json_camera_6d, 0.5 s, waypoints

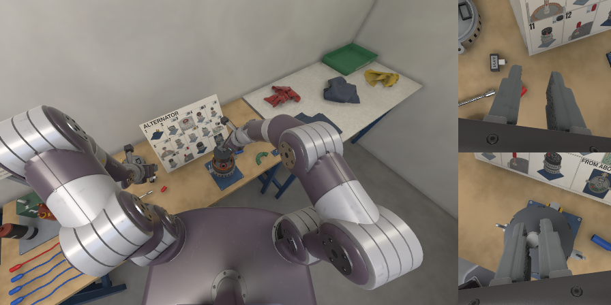R -29 -27 761, -51 21 83, 45 -76 47, 15. L -337 67 728, -4 -3 100, 100 -5 4, 29. Base. Head 0 58. Camera 876, 0 -53 -85
{"right": {"position": [-0.029, -0.027, 0.761], "rotation": [-0.730, -0.616, -0.295, 0.451, -0.759, 0.469], "gripper": 0.015}, "left": {"position": [-0.337, 0.067, 0.728], "rotation": [-0.052, -0.998, -0.029, 0.998, -0.053, 0.036], "gripper": 0.029}, "base": [0.000, 0.000, 0.000], "head": [-0.001, 1.011]}

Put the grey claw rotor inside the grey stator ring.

{"right": {"position": [-0.029, -0.013, 0.782], "rotation": [-0.730, -0.616, -0.297, 0.451, -0.760, 0.467], "gripper": 0.000}, "left": {"position": [-0.337, 0.068, 0.728], "rotation": [-0.051, -0.998, -0.029, 0.998, -0.052, 0.037], "gripper": 0.029}, "base": [0.000, 0.000, 0.000], "head": [-0.001, 1.011]}
